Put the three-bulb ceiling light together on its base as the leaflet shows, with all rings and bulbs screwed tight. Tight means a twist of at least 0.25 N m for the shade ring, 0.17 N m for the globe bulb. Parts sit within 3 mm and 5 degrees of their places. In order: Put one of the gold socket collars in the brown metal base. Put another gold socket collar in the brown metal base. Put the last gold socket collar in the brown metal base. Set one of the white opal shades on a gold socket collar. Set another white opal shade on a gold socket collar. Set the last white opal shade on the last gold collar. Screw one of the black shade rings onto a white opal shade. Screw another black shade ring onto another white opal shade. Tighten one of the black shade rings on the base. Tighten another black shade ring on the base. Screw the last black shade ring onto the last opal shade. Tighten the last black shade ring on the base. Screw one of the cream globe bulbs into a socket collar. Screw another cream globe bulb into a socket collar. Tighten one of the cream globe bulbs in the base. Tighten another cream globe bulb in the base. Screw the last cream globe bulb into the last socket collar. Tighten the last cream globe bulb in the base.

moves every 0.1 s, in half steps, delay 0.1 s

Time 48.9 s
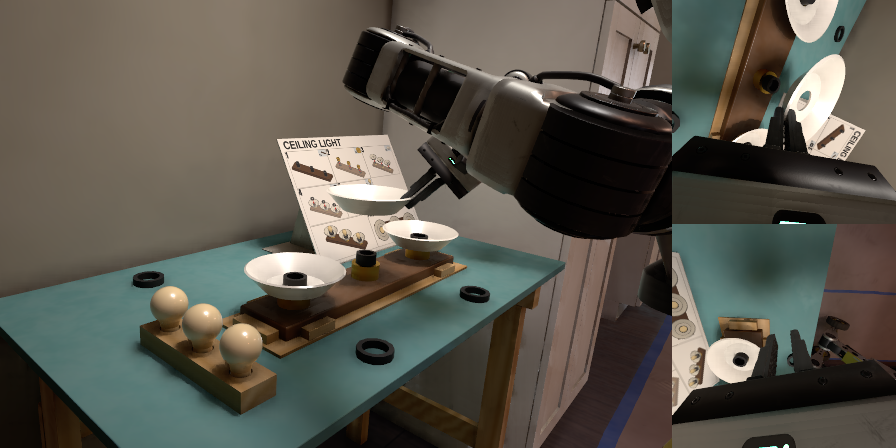C515 R596547516500600500591500457020e652516477 L535547467438573529435432532004e515493405

L502556500502500502500
L502566500
L500568502502500502500
L500560502
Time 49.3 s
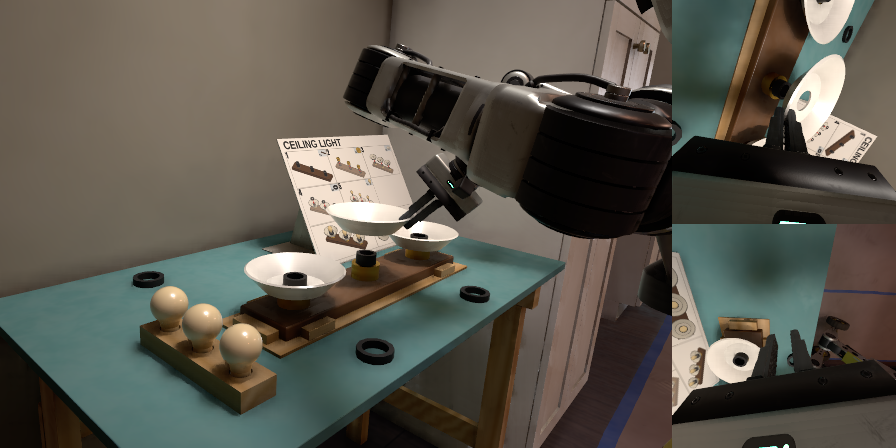C515 R596547516500600500590500457020e652516477 L535558467437572529435431532004e516499407

L500544500
L500526500
L500512500
L500506500
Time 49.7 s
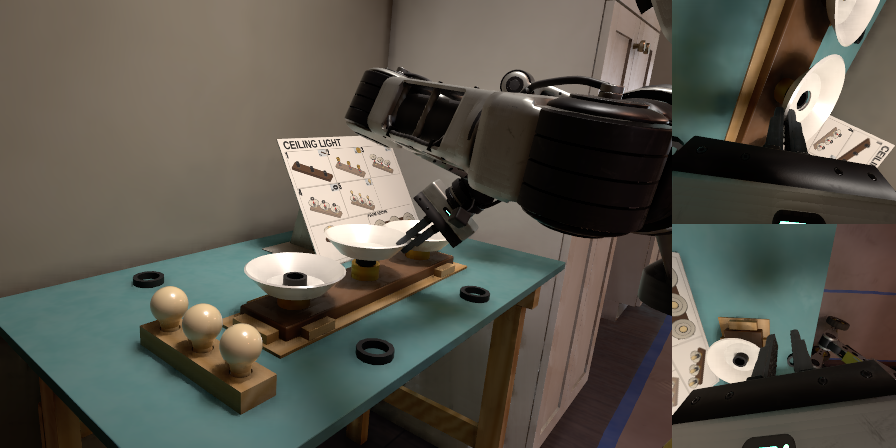C515 R596547516500600500590500457020e652516477 L535568467437572529435431531004e517505408

L498508500
L498510498
L498512498500500498500
L500514498
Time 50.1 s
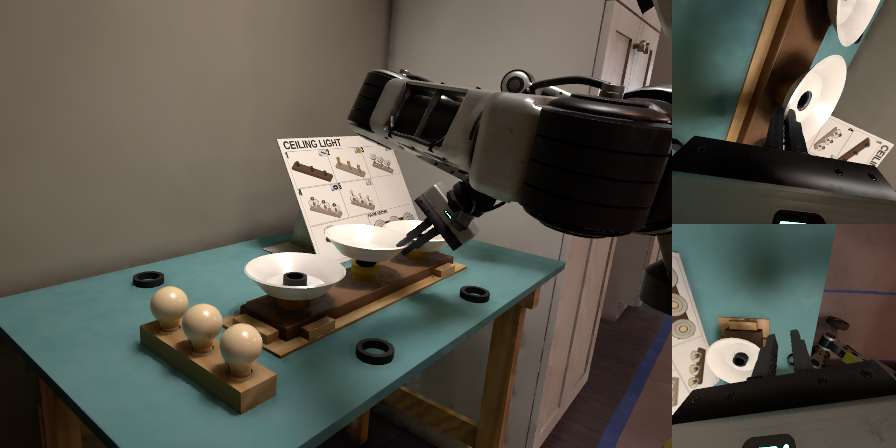C515 R596546516500600500590500457020e652516477 L535569467436571530436429531004e517505408

L500516498
L500516500
L500518500
L500518502
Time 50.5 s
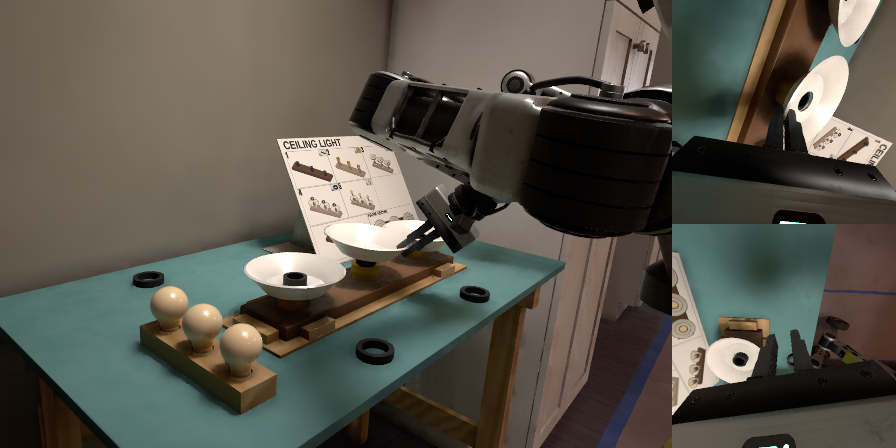C515 R596546516500600500590500457020e652516477 L535570467435570530437428530005e518506409

L498520502
L496518502
L496512500
L500502498
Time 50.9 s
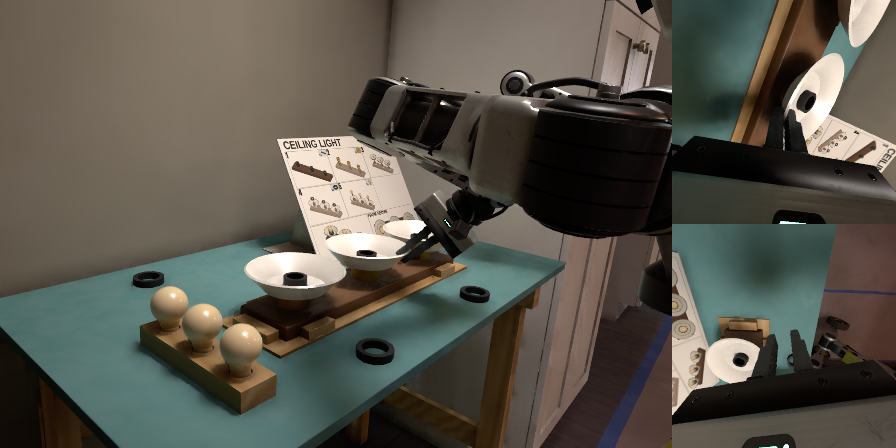C515 R596547516500600500590500457020e652516477 L535573467437572530435430531004e517507409

hold
hold
hold
L500502500500500500516
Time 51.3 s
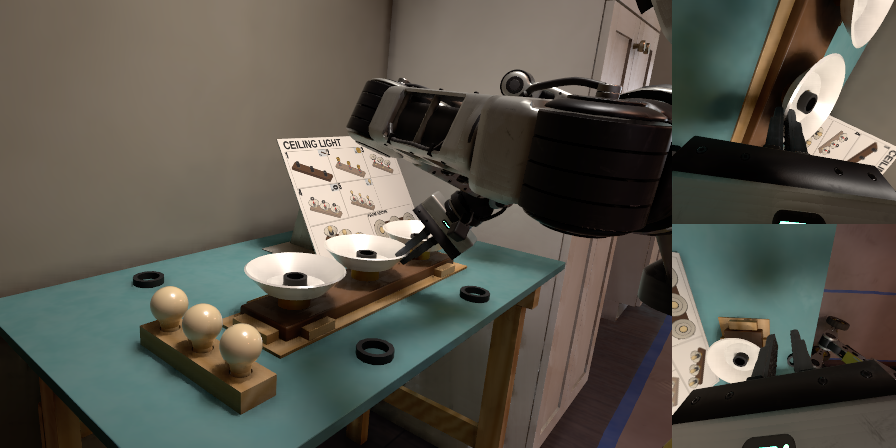C515 R596546516500600500590500457020e652516477 L535573467437572530435430531004e517508409

hold
hold
hold
R496506496500492500504e504492500 L504490496
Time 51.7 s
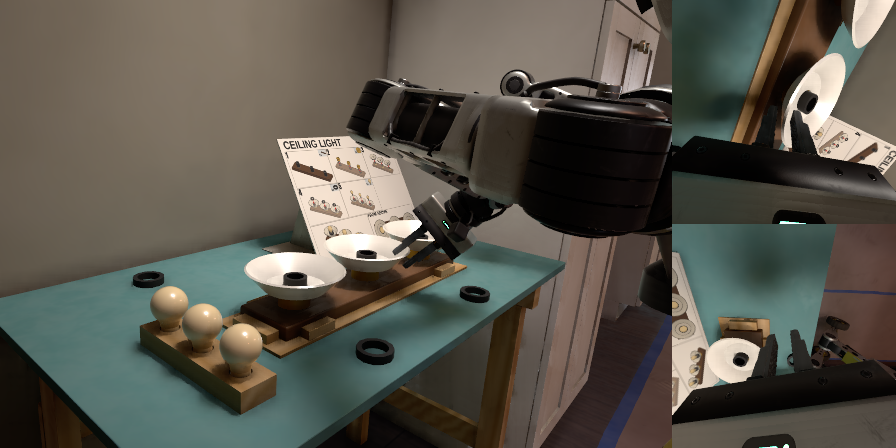C515 R596546516500600500591500457020e652516477 L535574467437572530435430531020e517508409

R493514485500476500500e510492499 L515476493
R486524473500456500507e512502497 L521456488500500498500
R480536460500436500500e510514497 L528440480498498496503
R476544454500422500507e508522497 L512442461499494488514
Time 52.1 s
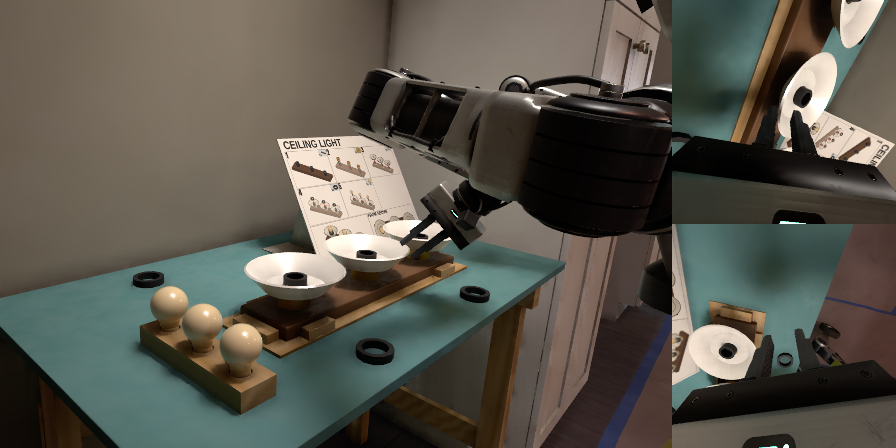C515 R593550512500600500598500480031e653515477 L538567465438572530435431531020e518505408

R474546451500418500500e502520498 L486460436500488478500
R473544449500418500507e500520498 L465480418499484472511
R473546449500416500500e500518498 L458494410497484470500
R475548449498416500507e498518498 L457502406497482470510
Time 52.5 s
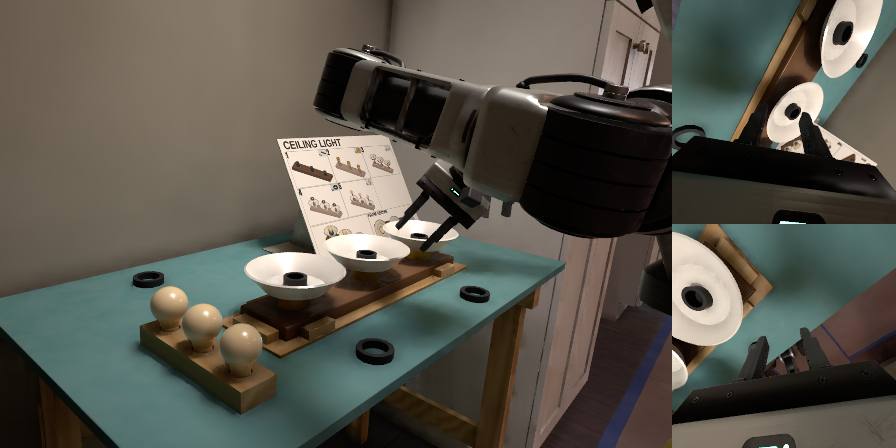C515 R588560501500600500591499541045e654519477 L535559451448582525422443525045e506500401

R473544449498418500500e492516499 L457506406497482470500
R473546449500418500507 L459514406495480469510
R474546451500416500500 L460524408493478467500
R475546449498416500507 L464540414491476467507
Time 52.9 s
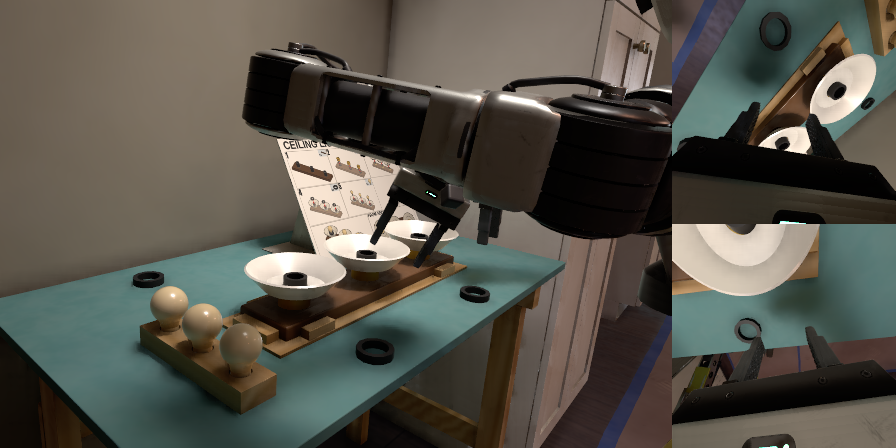C515 R582571490501600500550499587059e653523476 L526561430466592517408463514065e488502383

R473546449500418502500 L471560423489476465500
R475546449500418500507 L478576438489476467504e466542416
R474544451500418500500 L486588455489476469500
R478540458500430500503 L493582471490480475500
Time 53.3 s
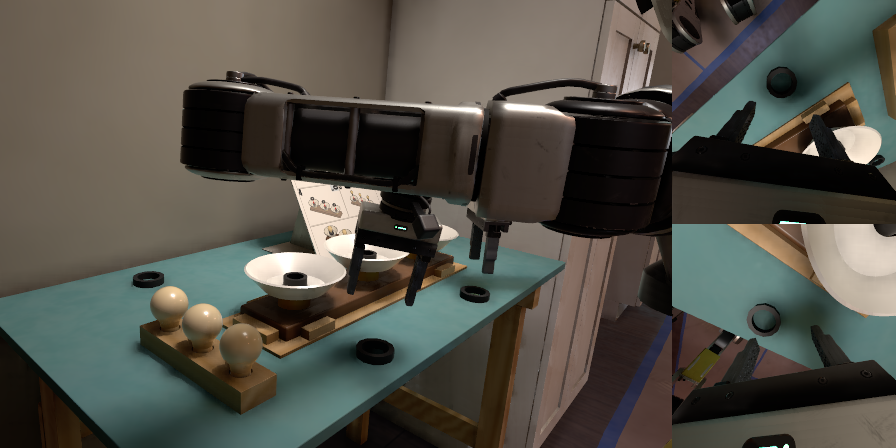C515 R576580479500600500489500599073e649528476 L520574415488599506401488499076e477511363

R483530468500446500500 L495564486492486483500
R490518481498466500500 L499538494495492489500
L500516498
R500502498500498500500 L500504500
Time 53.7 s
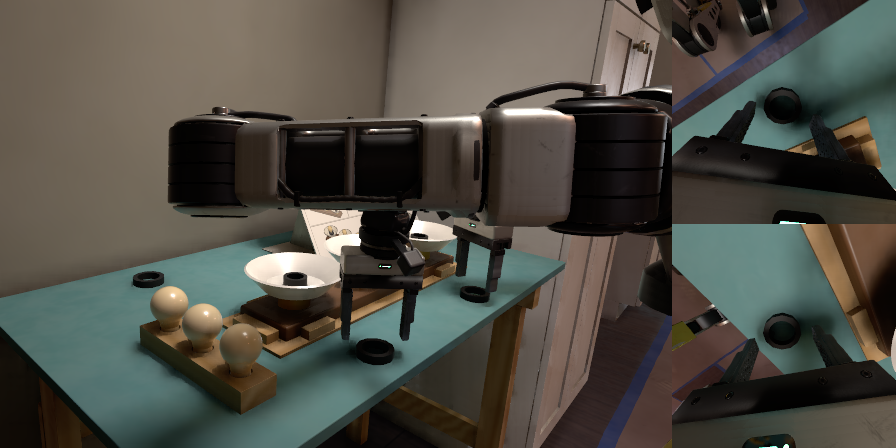C515 R573586473500600500455500590076e645531476 L520586412500600500401500490076e476518357

hold
hold
R502508500 L502508498
R502518498 L504518498
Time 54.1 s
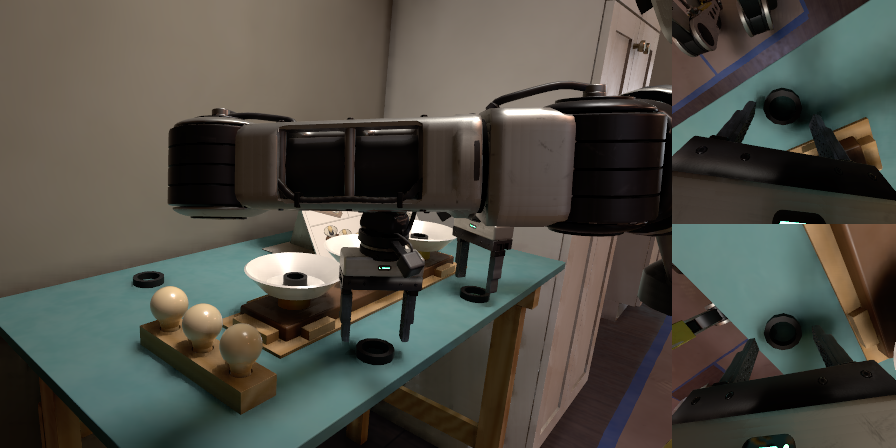C515 R573586473500600500455500590076e645531476 L520586412500600500401500490076e476518357

R502526498 L504524500
R500526498e502504498 L500524500
R500520500 L500518500
R500510502 L500512500
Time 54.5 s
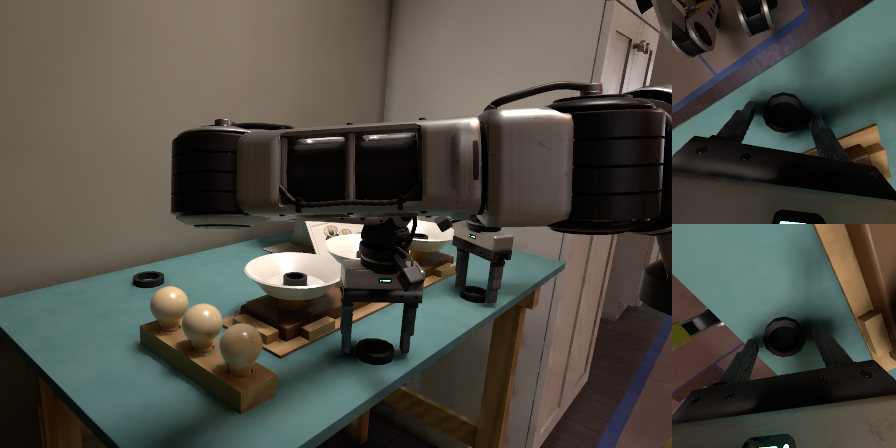C515 R574592472501600500456500590076e646533475 L520591412500600500401500490076e477521357

hold
hold
R500500500500500500470 L500500500500500500470
hold
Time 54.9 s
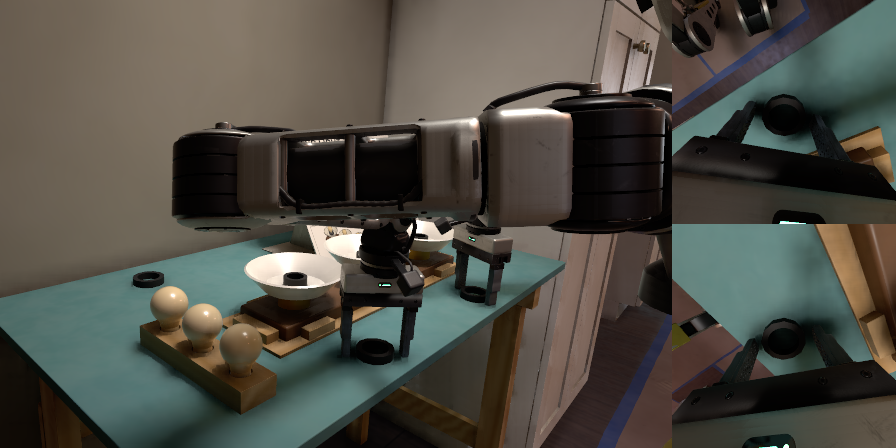C515 R574592473500600500456500590076e646533475 L520592412500600500401500490076e477521358

hold
hold
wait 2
R500478500500494500500 L500480500500494500500
R500452502500484500500 L498458500500482500500
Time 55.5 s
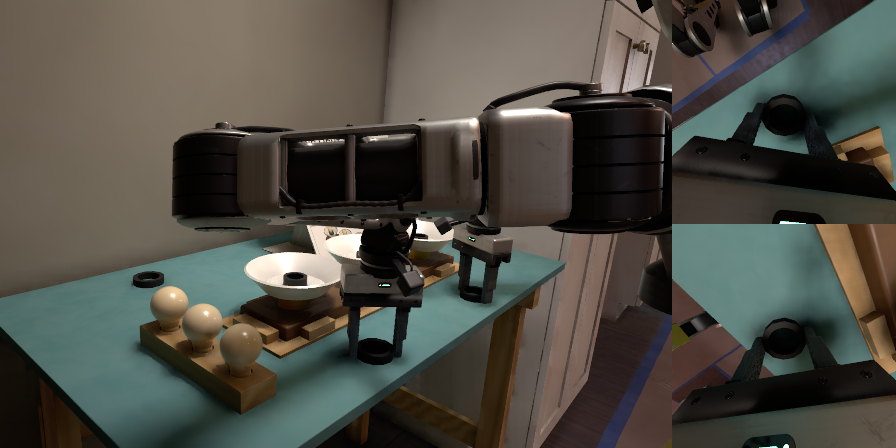C515 R574593473500600500456500590055e646533475 L520593412500600500401500490055e477521358

R497422506500460502500 L496440502502458500500
R493404509500436500500 L496432504500434500500
R486398519500420500500 L491430507500420500500e498466500
R479406530500412500500 L487434511500416500500
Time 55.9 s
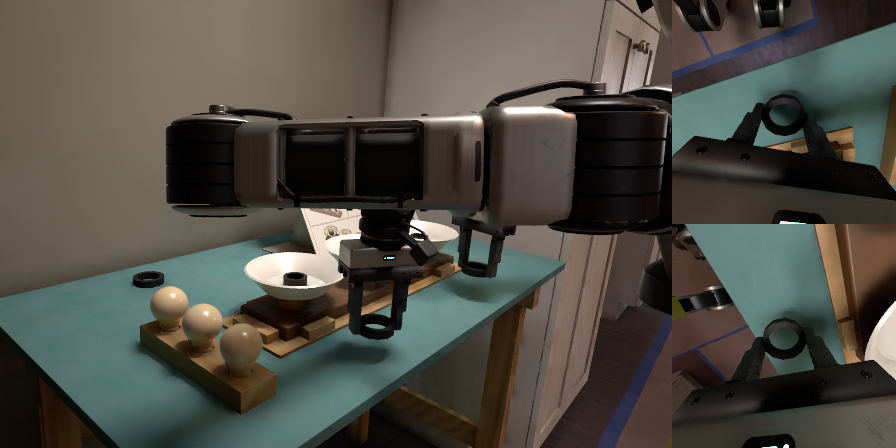C515 R573577474500600500432500573055e645526477 L520581413500600500408500461055e476517356

R469422547500410500500 L480442516500416500500
R460442565500410500500 L474452522500418500500
R451466578500414500500 L467462527500418500500
R446486587502416500500e432474496 L461470531500418500500
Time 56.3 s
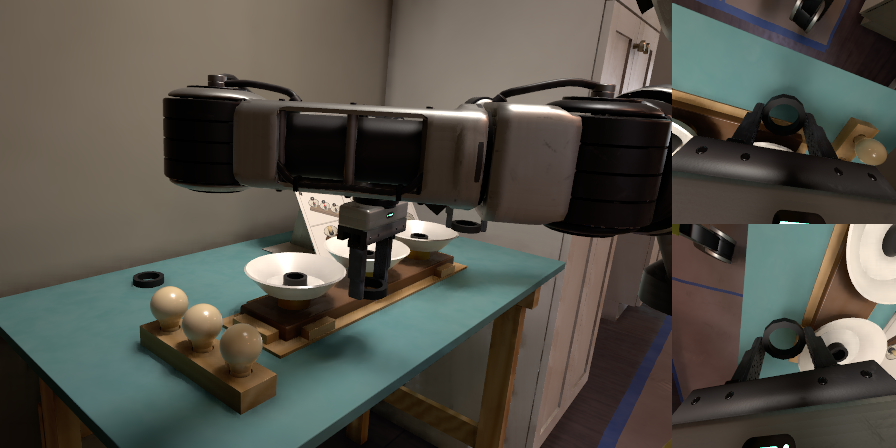C515 R567560484500600499401500516055e638518478 L515568416499600500449500414055e476511356

R443504593502418500500e425480489 L454480536500418500500
R446516589502422502500e417490484 L448488541500416500500
R457526570502436502500e431496482 L443494547500416500500
R471526548504452502500 L441498547502418500500
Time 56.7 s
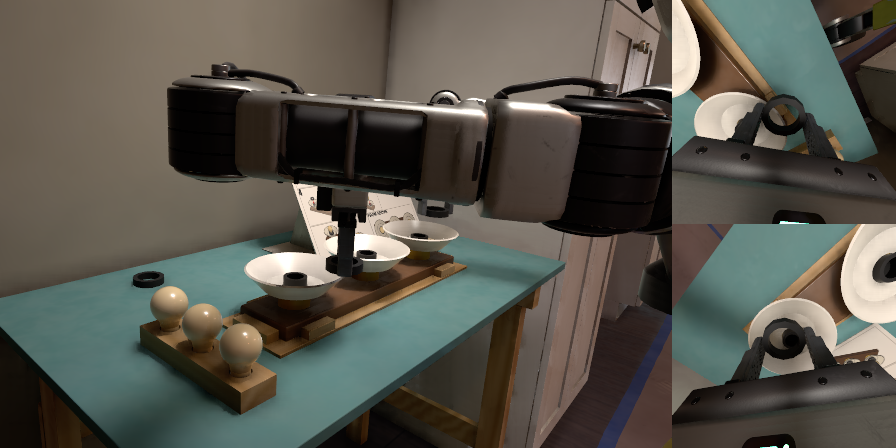C515 R555559502500600498410500456055e621513476 L506563423500600500509500400055e476510358

R486516525504474500500 L441500547502420502500
L442502545500422502500
R500502502 L454500536500438500500
L468500525502456500500
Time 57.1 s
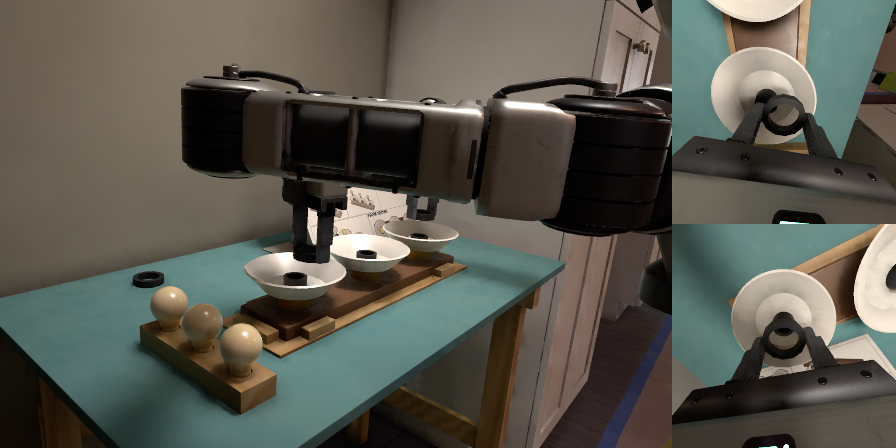C515 R551563509500600500422500438055e614513474 L493563434500600500564500423055e478510364

R500502500500500500500 L483500512502476502500
hold
hold
L502498500
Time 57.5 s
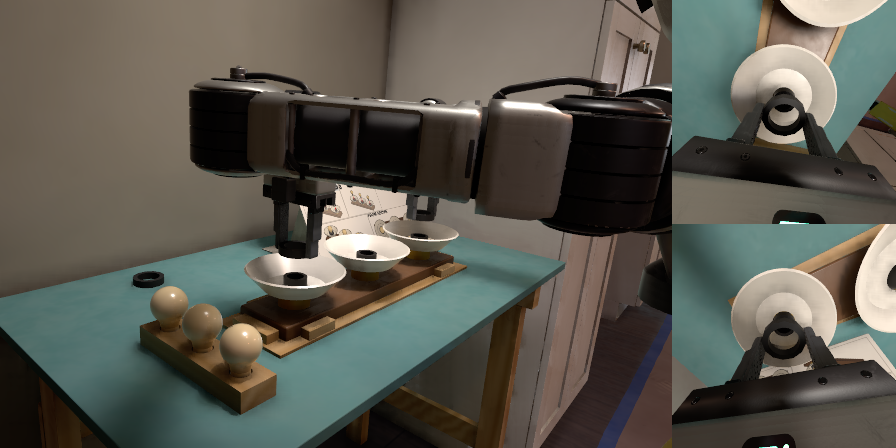C515 R551563509500600500422500438055e614513474 L488563437499600500579501439055e478510366

hold
hold
R500522500 L500522500
R500542500 L500544500498500498500
R500548500 L498550500
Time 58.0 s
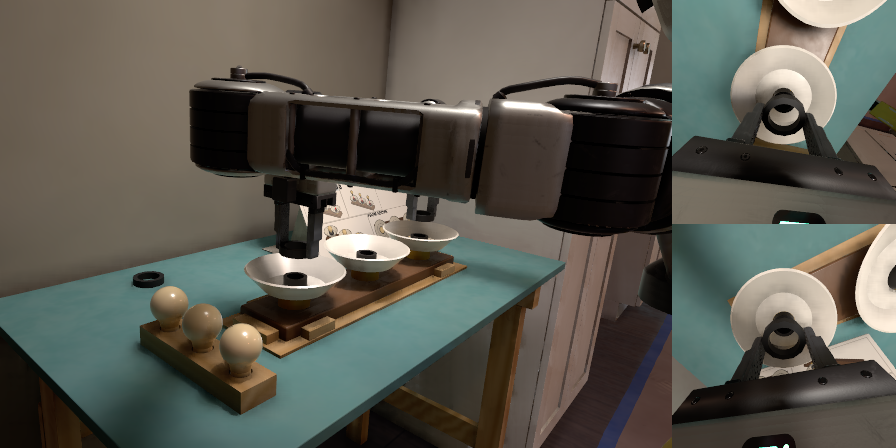C515 R551565509500600500422500438055e614514474 L488564437499600500579501439055e478510366

R500538502 L498540500
R500528500 L500530500
R500522500 L500522500e500502500
R500512500502500500500 L500512500
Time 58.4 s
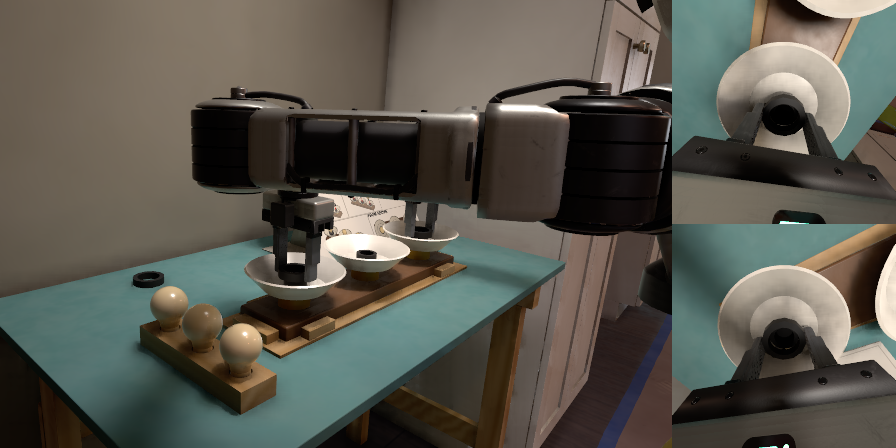C515 R551573509500600500422500438055e614519473 L488573437500600499579499439055e479514366

hold
hold
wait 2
R500502502500524500500 L500504500500524500500
R500502502500550500500 L500504500500550500500
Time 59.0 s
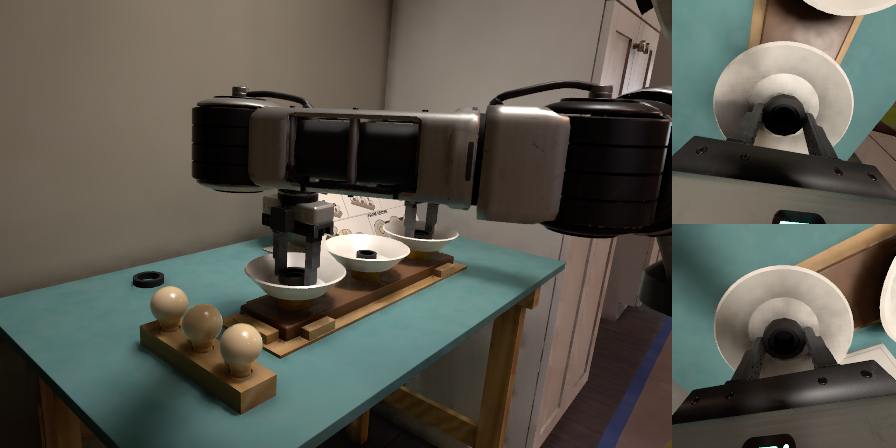C515 R551575509500600500422500438055e614520473 L488575437500600500579500439055e479514366

R500502500502580500500 L500504500500580500500
R500502500500604500500e502498500 L500504500500604500500
R500502500500614500500 L500504502500614498500
R500502500500614500500 L500504502500616498500
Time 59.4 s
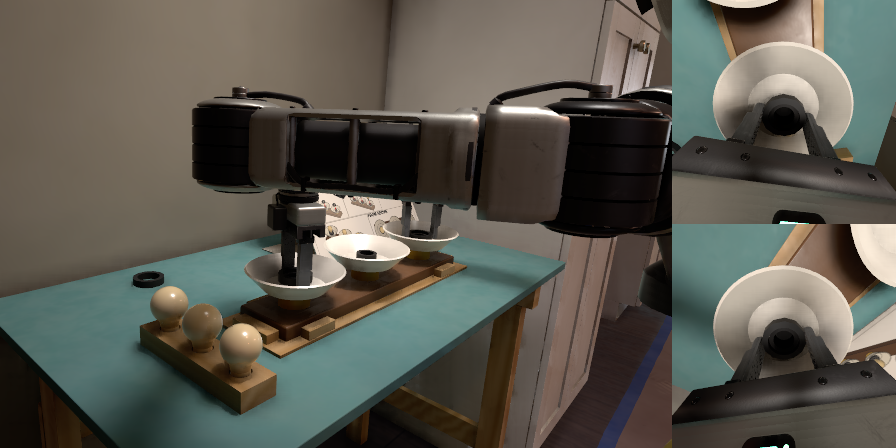C515 R551575509500600500401500489055e614520473 L488575437500600500535500406055e479514366

R500502500500616500500 L500504502500618500500
R500502500500616500500 L500504502500618500500
R500502500500616500500e500500500 L500504502500618498500
R500502500500616500500 L500504502500618498500
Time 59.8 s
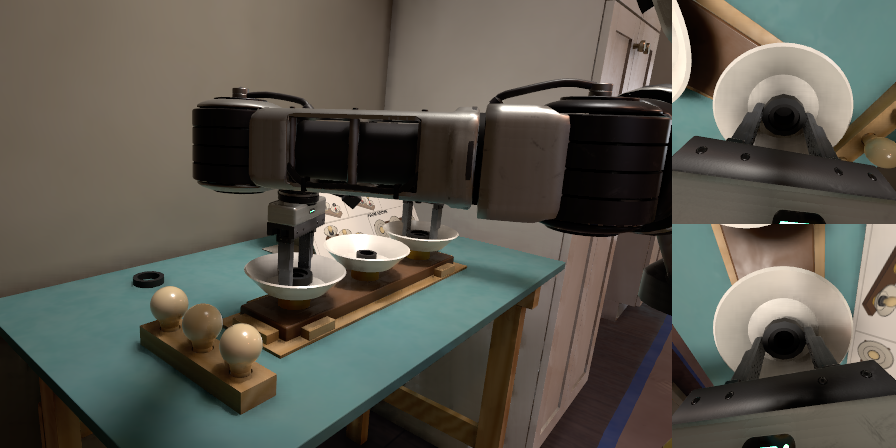C515 R551575509500600500427500568055e614521473 L488575437499600500451499413055e479514366

R500502500500616500500 L500504502500616500500
R500502500500616500500 L500504502500616500500
R500502500500616500500 L500504502500618500500e500492502
R500502500500616502500e504502502 L500504502500618500500
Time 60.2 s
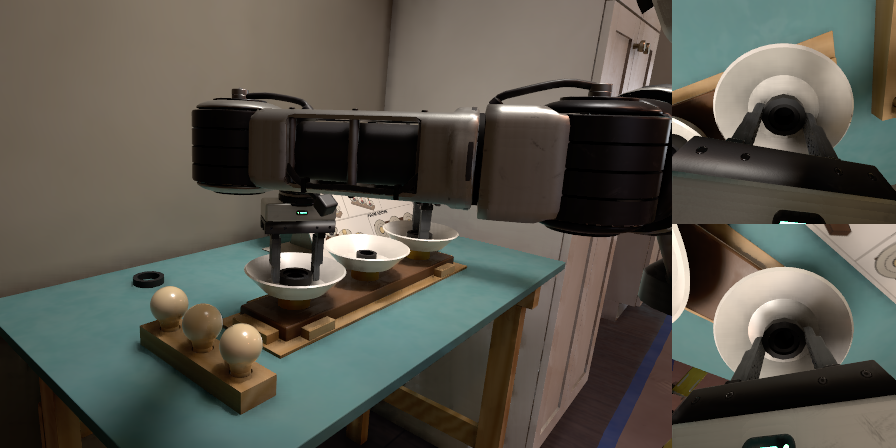C515 R551575509500600500505500600055e613522473 L488575437499600500402499480055e479514366

R500502500500616502500 L500504502500618500500
R498502500500616500500 L500504502500616500500
R498502500500616500500 L500504502498616500500
R498502500500616502500 L500504502498618500500
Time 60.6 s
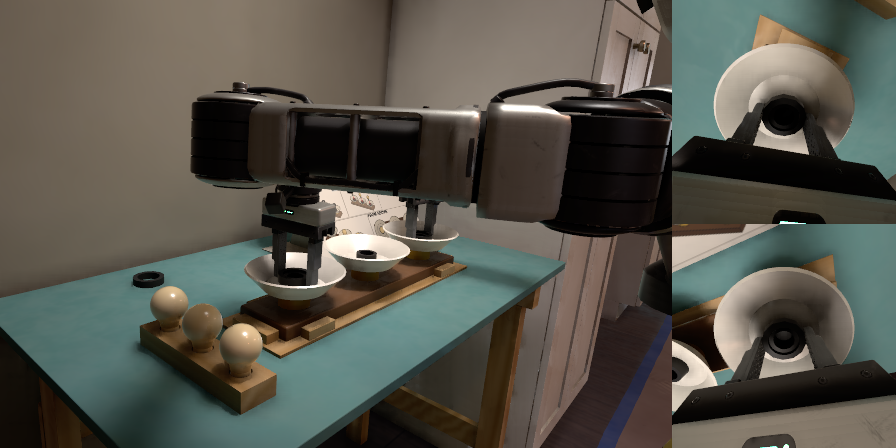C515 R551575508500600500572500569055e613523473 L488575437499600501415499553055e478513366

R498502500500616502500e502502502 L500504502500618500500
R498502500500616502500 L500504502500618500500
R498502500500616502500 L500504502500618500500
R498502500500616502500 L500504502500616500500
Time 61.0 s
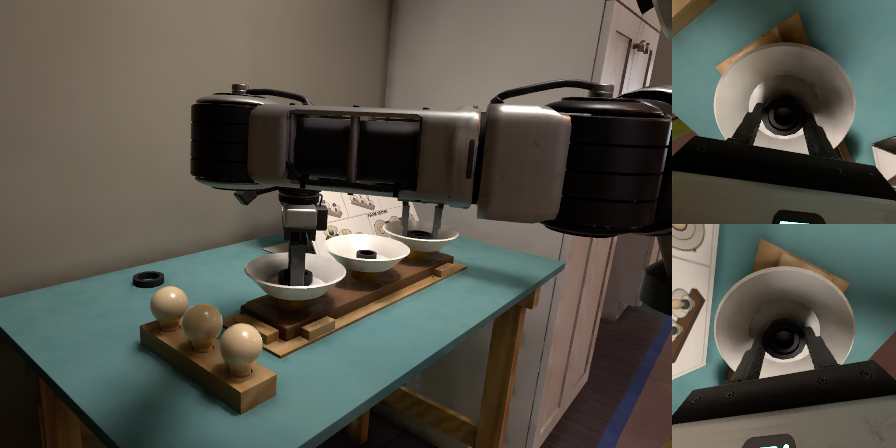C515 R551575508500600500598500479055e613524472 L488575437500600501497499600055e478513366

R498502502500614502500 L500504502500616500500
R498502502500614502500e500504500 L500504500500618500500
R500502502500616502500 L500504500498618500500
R500502502500608502500 L500504500498610500500
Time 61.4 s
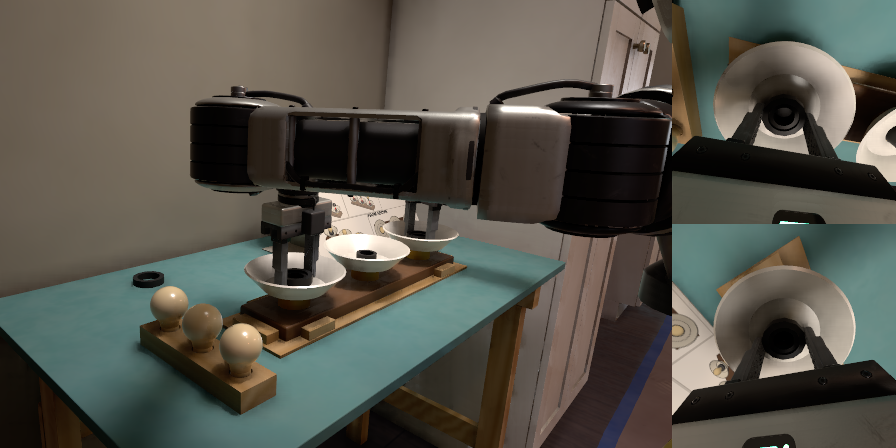C515 R551575509500600500548500412055e613525472 L488575437500600501574499567055e478514366

R500502502500568500500 L500504502500570500500
R500502502500526500500
hold
hold
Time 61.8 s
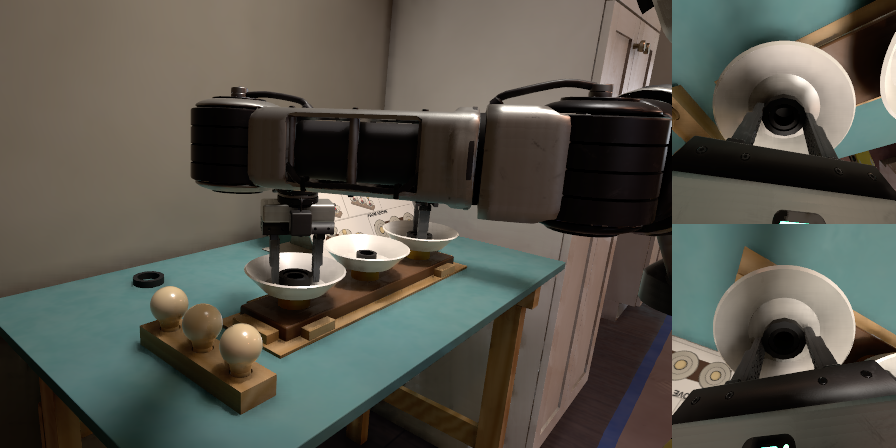C515 R551575509500600500498500400055e613526472 L488575437500600501598499522055e478514366

R500502500500500500516 L500504500500502500516
hold
hold
hold
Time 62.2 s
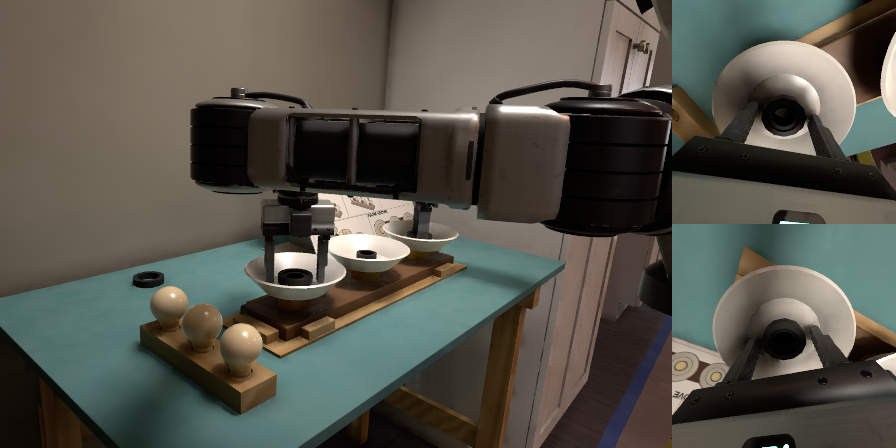C515 R551576509500600500497500400071e613526472 L488576437501600501598499521071e478514366

R500500500500492500500 L500498500500492500500
R500500500500450500500 L500498502500450500500
R498500500500404500500e504488502 L500500502500404500500e502494502
R498498500500384502500 L500500500500384500500
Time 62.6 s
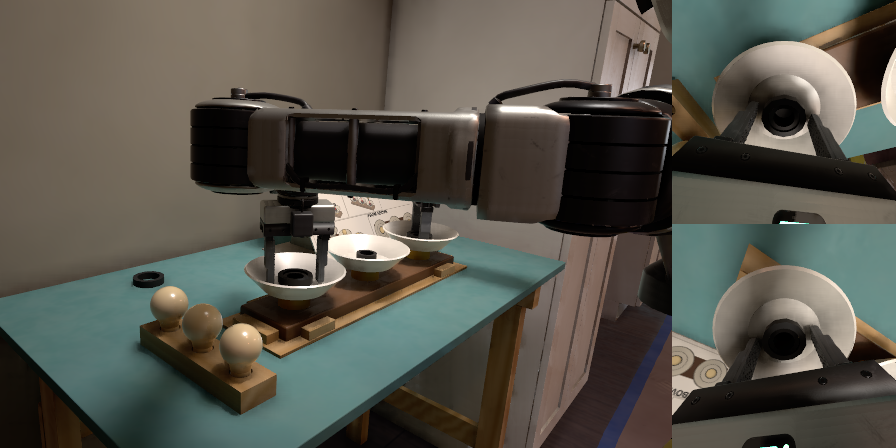C515 R551576509500600500513500401071e613526472 L488576437500600501593499536071e478514366

R500498502500380500500 L500498500500380500500
R500500500500380500500 L500500500500380500500
R500500500500380500500 L500500500498380500500
R500500500500380500500 L500500498500380500500
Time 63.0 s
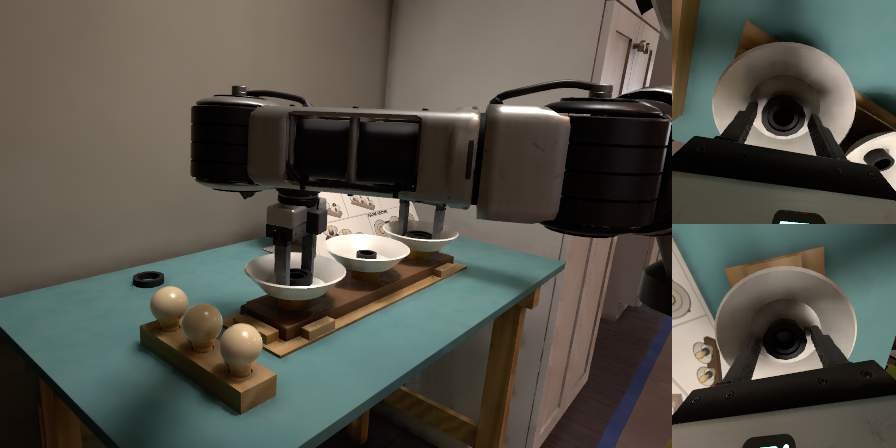C515 R551575509500600500585500447071e613524472 L488575437500600501532499595071e478514366

R500500500500380500500e504490500 L500500500500380500500
R500500500500380500500 L500500500500380500500
R500500500500380500500 L502500500500380500500e500496500
R500500498500380500500 L500500500500380500500
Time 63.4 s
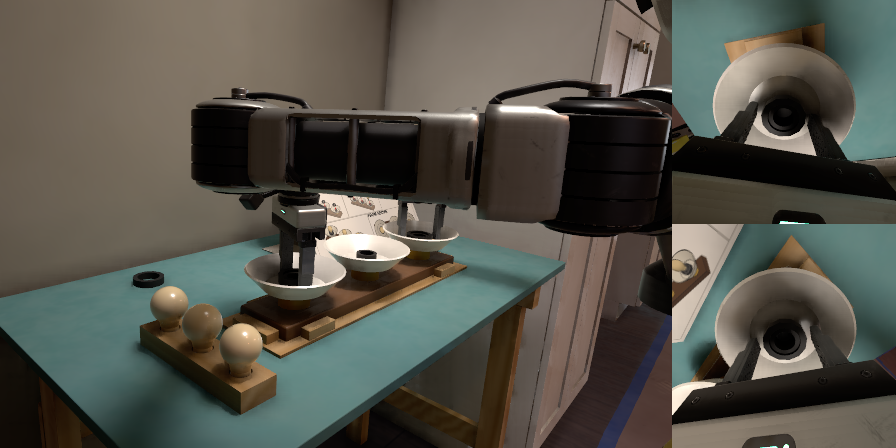C515 R551575509500600500594500533071e613523472 L488575437500600500446500584071e479514366

R500500500500380500500 L498498500500380500500
R500500502500380500500 L500500500500380500500
R500500500500380500500e504492500 L500500500500380500500
R500500500502380500500 L500500500500380500500
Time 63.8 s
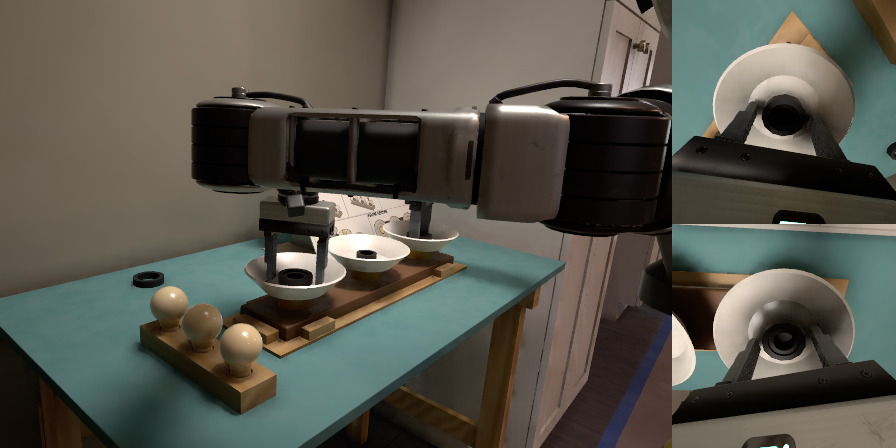C515 R551575509500600499533501595071e613522472 L488575437500600500400500510071e479514366

R500498500502380500500 L500500500500380500500
R500500500500380500500 L500500500500380500500e500492502
R502500500500380500500 L500500500500380500500
R500500500500380500500e504492500 L500498500500380500500
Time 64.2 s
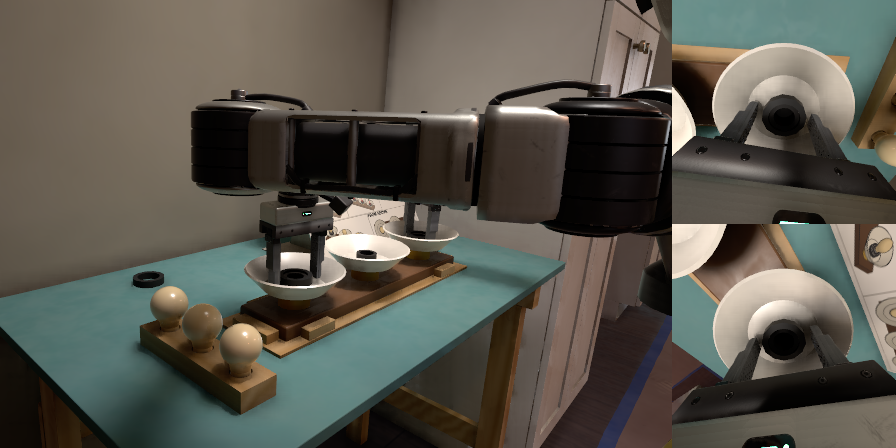C515 R551575509500600500446500584071e613521473 L488575437500600500431500428071e478514366

R500500500500384500500 L500500500498384500500
R500500500500406500500 L500500500498406500500
R500500500500434500475 L502500500500434500475
R500500500500464500500 L500500500500464502500
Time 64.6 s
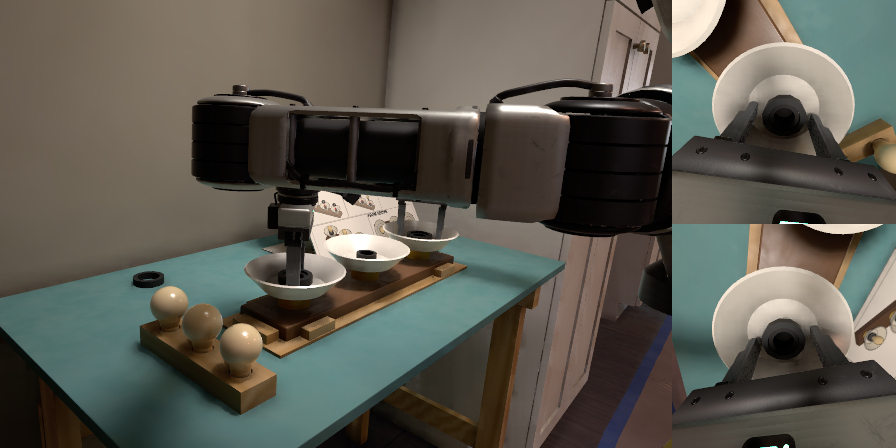C515 R551575509500600500402500518071e614520473 L488575437500600500505500400071e479514366

hold
L500500500500498500500
R500500500500508500500 L500500500500508500500
R500500500500548500500 L500500500500548500500
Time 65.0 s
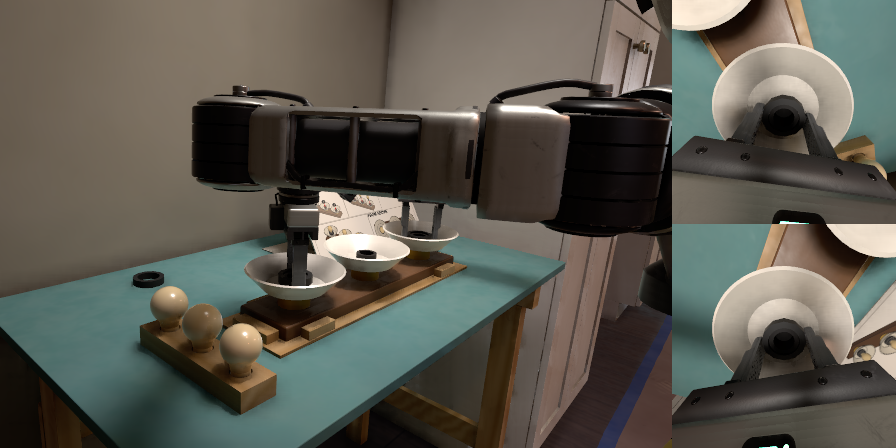C515 R551575509500600500400500502055e614520473 L489575437500600500521500402055e479514366

R500500500500590500500 L500500500500590500500
R500500500500610500500e500500500 L500500500500610500500
R500500500500614500500 L500500500500614500500
R500500500500616500500 L500500500500616500500
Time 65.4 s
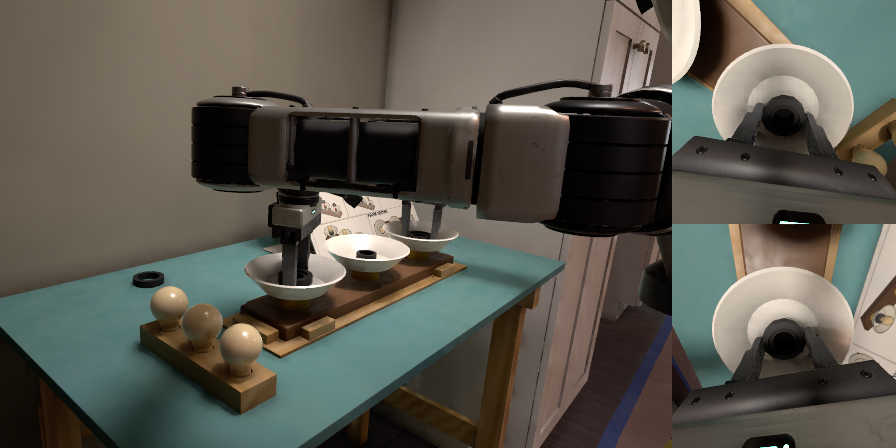C515 R551575509500600500416500555055e614521473 L489575437500600500467500406055e479514366

R500500500500616500500 L500500502500616498500
R500500500500614500500e500500500 L500500502500614498500
R500500500500614500500 L500500502500614500500
R500500500500614500500 L500500502500614498500
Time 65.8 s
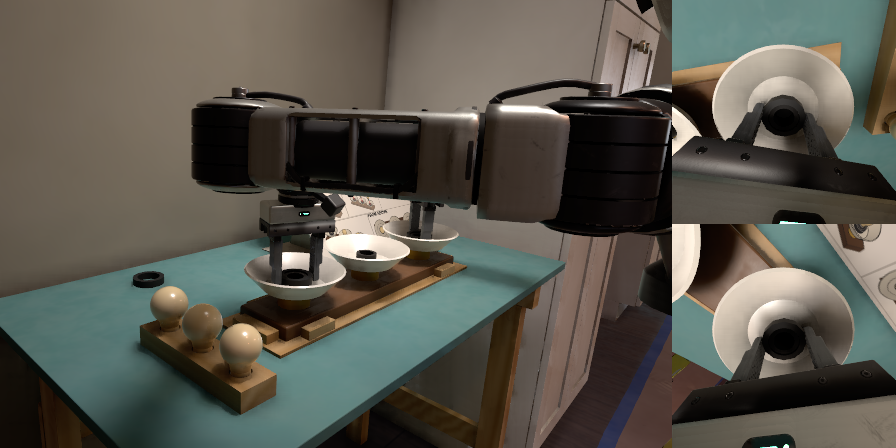C515 R551575509500600500487500599055e614522473 L488575437500600500407500464055e479514366

R500500500500614500500 L500500502500614498500
R500500500500614500500 L500500502500616498500
R500500500500616500500e500500500 L502500502500616498500e500494502
R500500500500616500500 L502500502500614498500
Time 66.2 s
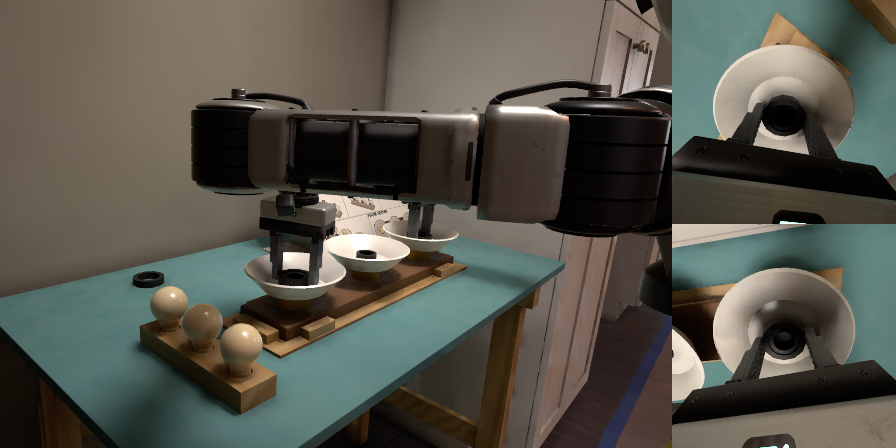C515 R551576509500600500566500575055e613523472 L488575437499600500412499547055e479514366

R500500500500614500500 L502500502500614498500
R500500500500614500500 L502500500500614498500
R498500500500614500500 L502500500498614498500
R500500500500614500500e500498500 L502500500498616500500
